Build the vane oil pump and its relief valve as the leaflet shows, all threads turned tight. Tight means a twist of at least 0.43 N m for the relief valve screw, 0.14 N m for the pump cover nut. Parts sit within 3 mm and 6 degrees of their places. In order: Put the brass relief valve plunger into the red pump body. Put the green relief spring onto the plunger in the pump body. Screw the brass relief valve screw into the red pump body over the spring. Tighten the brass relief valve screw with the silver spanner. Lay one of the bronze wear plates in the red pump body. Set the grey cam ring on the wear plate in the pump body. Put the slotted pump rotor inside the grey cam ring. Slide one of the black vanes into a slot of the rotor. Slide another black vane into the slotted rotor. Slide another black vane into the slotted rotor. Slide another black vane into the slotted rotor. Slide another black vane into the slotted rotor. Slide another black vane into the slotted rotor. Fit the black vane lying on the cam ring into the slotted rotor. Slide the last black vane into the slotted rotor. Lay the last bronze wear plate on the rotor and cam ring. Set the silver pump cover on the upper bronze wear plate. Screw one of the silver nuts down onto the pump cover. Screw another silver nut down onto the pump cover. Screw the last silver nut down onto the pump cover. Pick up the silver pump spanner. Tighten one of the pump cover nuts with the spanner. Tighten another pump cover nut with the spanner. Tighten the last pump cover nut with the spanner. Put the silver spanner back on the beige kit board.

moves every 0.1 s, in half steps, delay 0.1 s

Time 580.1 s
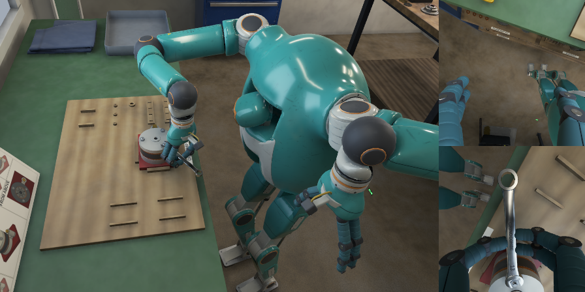C545 R485687421498600499428497431008t500486629i512511630m488511630e456638489 L560641337500600500457500590126t500575645i512426647m488426647e634595335

hold
R495500495502510500500
R490500490502522500500
R486500488500526500500
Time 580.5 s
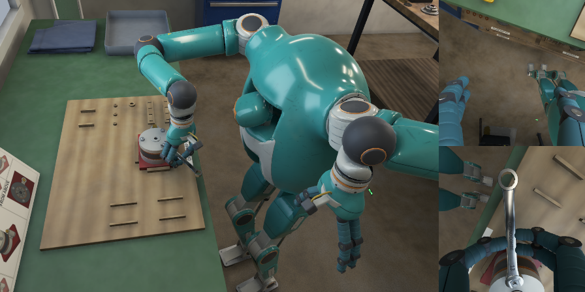C545 R485687421498600499424498435008t500486629i512511630m488511630e457638488 L560641337500600500457500590126t500575645i512426647m488426647e634595335

R486500488498526500500
R486500490500528500500
R486500492500526500500
R491498493
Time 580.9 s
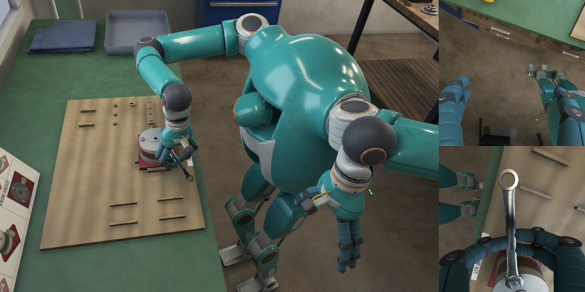C545 R482687418498600499413498451008t500486629i512511630m488511630e457638487 L560641337500600500457500590126t500575645i512426647m488426647e634595335

R497500496500504500500
hold
hold
R493498497500512500500
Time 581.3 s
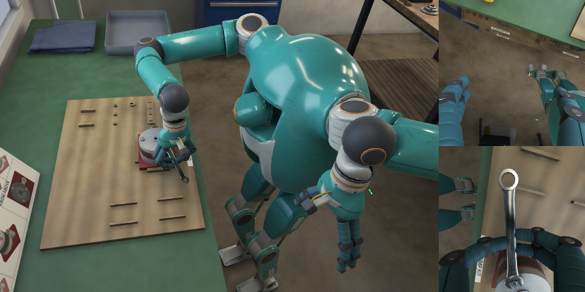C545 R481687418498600499411498455008t500486629i512511630m488511630e457638487 L560641337500600500457500590126t500575645i512426647m488426647e634595335

R487498494500522500500
R483500493500526500500
R483500495500526500500t500510495i500491495
R485500495500526500500e498494498
